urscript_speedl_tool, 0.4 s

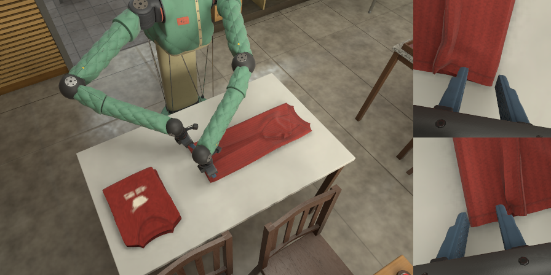R -99 1370 956, 34 92 19, 48 0 -88, 37. L 9 1368 777, 21 97 12, 48 1 -88, 38. Base. Camera 1430, -1 81 59, 100 1 0

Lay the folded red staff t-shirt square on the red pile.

speedl(in_tool([0.000, 0.000, 0.000, 0.00, 0.00, 0.00]), a=5) # right
rq_move(169) # right
speedl(in_tool([-0.007, 0.000, 0.001, 0.00, 0.00, 0.00]), a=5) # left
rq_move(168) # left
set_base([0.000, 0.000, 0.000])
